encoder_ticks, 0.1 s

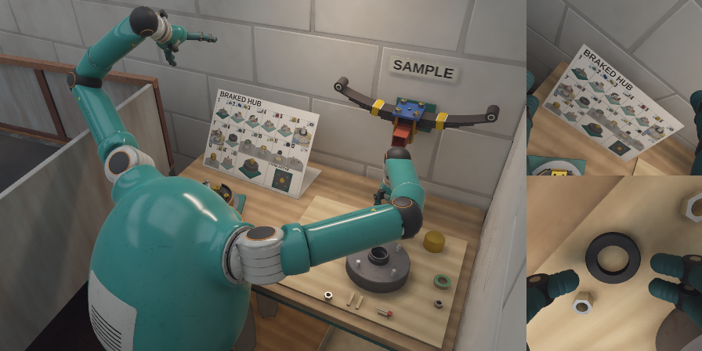R joints 95 58 -80 72 -85 82 -28, 591 -269 38, 0 0 -100, -47 -88 0, 55, tips 0 -37 134, 12 36 136, -12 35 136. L joints 143 99 -64 116 -90 106 2, 410 352 508, 76 21 -61, 54 -72 43, 126, tips 0 75 145, 12 -74 147, -12 -74 147. Torso joints 449. Base. Camera -410 -679 1010, 58 54 -61, 66 -75 -4
3130,2709,1143,2863,1082,2977,1727,55,0,-37,134,12,36,136,-12,35,136,3674,3171,1316,3367,1022,3252,2068,126,0,75,145,12,-74,147,-12,-74,147,449,0,0,2048

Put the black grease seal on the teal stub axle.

3121,2702,1141,2854,1078,2967,1723,55,0,-37,134,12,36,136,-12,36,136,3674,3171,1316,3367,1022,3252,2068,126,0,75,145,12,-74,147,-12,-74,147,449,0,0,2048
